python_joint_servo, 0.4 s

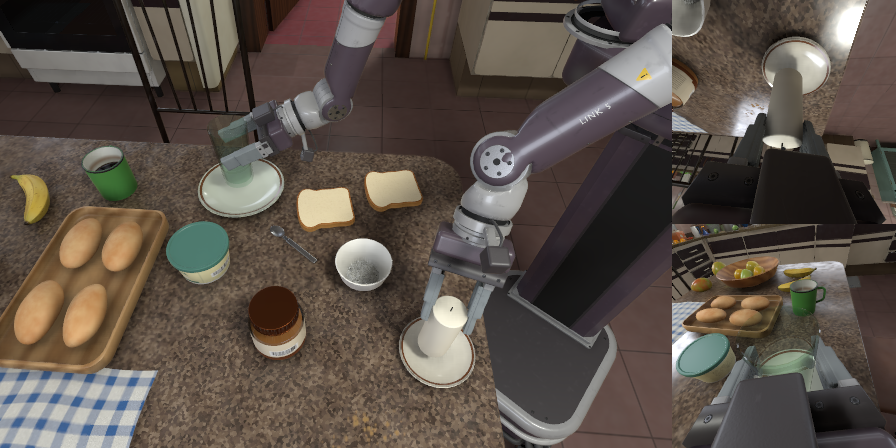R joints 57 73 32 57 -28 -54 7, 459 -654 120, 78 -52 -35, -55 -84 3, 72. L joints -50 51 55 31 -45 41 -72, 471 -141 126, 47 17 -87, -39 92 -3, 47. Torso joints 812. Camera 770 -70 644, -46 -44 -77, -69 73 0
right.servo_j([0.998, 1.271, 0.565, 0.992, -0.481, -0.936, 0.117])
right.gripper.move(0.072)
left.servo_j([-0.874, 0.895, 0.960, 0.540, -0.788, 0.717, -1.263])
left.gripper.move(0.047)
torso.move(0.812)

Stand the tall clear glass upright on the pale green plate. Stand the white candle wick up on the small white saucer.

right.servo_j([0.997, 1.321, 0.543, 0.958, -0.480, -0.911, 0.161])
right.gripper.move(0.062)
left.servo_j([-0.890, 0.957, 0.946, 0.506, -0.840, 0.736, -1.241])
left.gripper.move(0.038)
